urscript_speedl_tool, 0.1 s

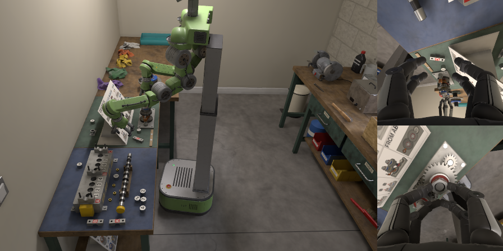R -247 1060 1784, 0 100 0, 70 0 72, 23, tips 18 -20 146, 18 19 147, -18 5 141, -18 -5 141. L -338 1050 1379, 13 91 40, -95 0 32, 55, tips 19 36 146, 18 -36 146, -18 -35 146, -18 35 147. Base. Camera 2023, 3 58 81, 100 -5 0

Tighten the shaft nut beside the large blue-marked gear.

speedl(in_tool([0.006, -0.036, 0.001, -0.02, 0.01, 2.20]), a=5) # right
rq_move(239) # right
set_thumb([0.000, 0.000, 0.000]) # right
set_index([0.000, 0.000, 0.000]) # right
set_middle([0.000, 0.000, 0.000]) # right
set_ring([0.000, 0.000, 0.000]) # right
speedl(in_tool([0.000, 0.000, 0.000, 0.00, 0.00, 0.00]), a=5) # left
rq_move(143) # left
set_thumb([0.000, 0.000, 0.000]) # left
set_index([0.000, 0.000, 0.000]) # left
set_middle([0.000, 0.000, 0.000]) # left
set_ring([0.000, 0.000, 0.000]) # left
set_base([0.000, 0.000, 0.00])
